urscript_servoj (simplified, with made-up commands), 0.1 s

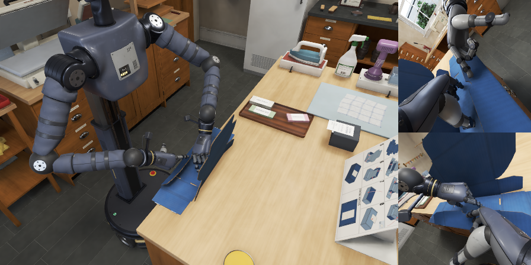R joints -6 39 -35 115 60 -34 45, 346 -37 941, -24 85 -46, 96 13 -25, 72, tips 15 -12 123, 17 107 123, 6 44 74, -10 40 67, -22 39 59. L joints 49 31 -83 96 57 -41 -26, 461 4 896, 21 2 -98, -8 100 0, 52, tips 10 -3 125, 13 -95 126, 6 -44 73, -10 -41 64, -21 -39 58. Torso joints 847. Base. Camera 870 -669 1799, -39 62 -68, 85 52 -1
right: servoj([-0.1075, 0.6809, -0.6039, 2.0141, 1.0531, -0.5900, 0.7871])
right: rq_move(63)
right: set_thumb([0.015, -0.012, 0.123])
right: set_index([0.017, 0.107, 0.123])
right: set_middle([0.006, 0.044, 0.074])
right: set_ring([-0.010, 0.040, 0.067])
right: set_little([-0.022, 0.039, 0.059])
left: servoj([0.8545, 0.5368, -1.4442, 1.6713, 1.0018, -0.7186, -0.4475])
left: rq_move(118)
left: set_thumb([0.010, -0.003, 0.125])
left: set_index([0.013, -0.095, 0.126])
left: set_middle([0.006, -0.044, 0.073])
left: set_ring([-0.010, -0.041, 0.064])
left: set_little([-0.021, -0.039, 0.058])
set_torso([0.847])
set_base([0.000, 0.000, 0.0000])

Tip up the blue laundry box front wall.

right: servoj([-0.1958, 0.7186, -0.5953, 1.9849, 1.4470, -0.4209, 0.4820])
right: rq_move(47)
right: set_index([0.012, 0.120, 0.116])
right: set_middle([0.006, 0.044, 0.075])
left: servoj([0.8434, 0.5373, -1.4548, 1.6357, 1.0317, -0.6962, -0.4851])
left: rq_move(99)
left: set_thumb([0.015, 0.004, 0.124])
left: set_index([0.014, -0.097, 0.126])
left: set_middle([0.006, -0.044, 0.072])
left: set_little([-0.021, -0.040, 0.058])
set_torso([0.845])
set_base([0.000, 0.000, -0.0002])
